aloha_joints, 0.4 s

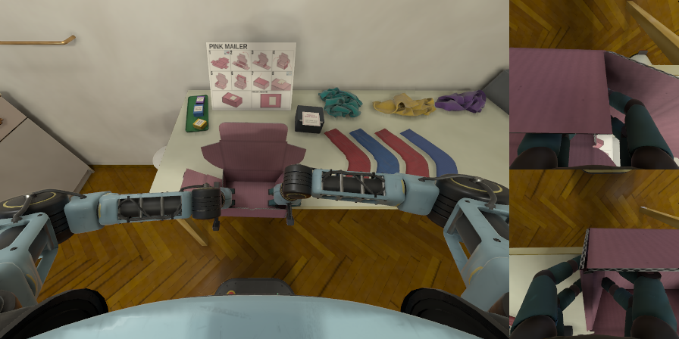R joints 61 40 -91 118 45 -80 -8, 406 -98 813, 26 1 -96, 0 100 1, 21, tips 19 -16 129, 19 21 130, -19 17 129, -19 -17 129. L joints 53 44 -92 123 21 -79 -3, 423 110 811, 52 -1 -85, 1 100 0, 0, tips 18 7 130, 19 -7 130, -19 -6 130, -19 8 130. Torso joints 700. Base. Head 0 54. Camera 125 1 1390, 58 0 -81, 0 -100 0
[0.932, 0.763, -1.605, 2.145, 0.366, -1.376, -0.053, 0.00, 0.018, 0.007, 0.130, 0.019, -0.007, 0.130, -0.019, -0.006, 0.130, -0.019, 0.008, 0.130, 1.060, 0.703, -1.590, 2.058, 0.794, -1.396, -0.137, 0.18, 0.019, -0.016, 0.129, 0.019, 0.021, 0.130, -0.019, 0.017, 0.129, -0.019, -0.017, 0.129, 0.700, 0.000, 0.000, 0.000, -0.002, 0.950]

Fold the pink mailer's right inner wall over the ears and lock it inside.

[0.931, 0.760, -1.607, 2.138, 0.366, -1.373, -0.054, 0.00, 0.019, -0.001, 0.127, 0.018, 0.007, 0.124, -0.020, 0.009, 0.123, -0.020, -0.007, 0.123, 1.033, 0.812, -1.567, 2.101, 0.812, -1.251, -0.200, 0.04, 0.019, -0.005, 0.125, 0.019, 0.000, 0.122, -0.019, -0.004, 0.120, -0.019, 0.003, 0.120, 0.700, 0.000, 0.000, 0.000, -0.002, 0.950]
